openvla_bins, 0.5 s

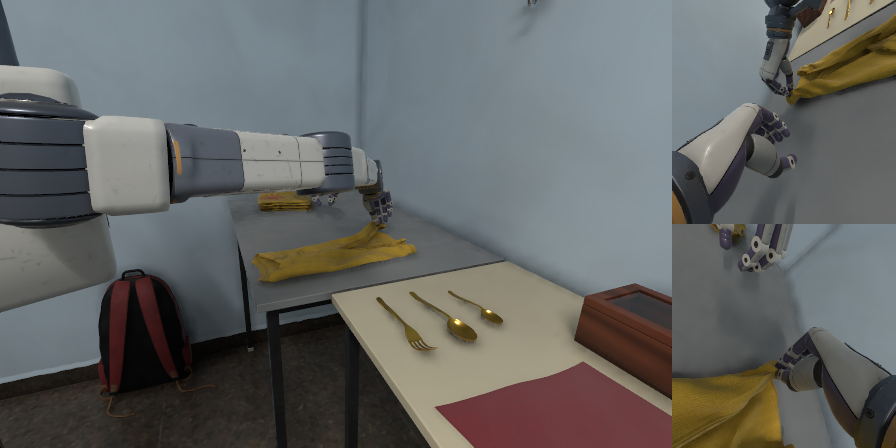R 122 -10 1034, 26 84 48, 8 -51 85, 0, tips 14 40 124, 20 52 126, 5 48 126, -13 47 121, -27 49 109. L -37 -74 1125, 25 91 32, -87 7 49, 29, tips 15 -25 124, 21 -69 126, 4 -69 125, -13 -69 121, -27 -71 109. Camera 1142, 0 -95 -31

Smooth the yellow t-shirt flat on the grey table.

127 114 129 137 128 127 1 128 128 128 128 128 128 128 128 128 128 128 128 128 128 128 128 128 128 128 128 128 78 128 128 128 128 128 128 128 128 128 128 128 128 128 128 128
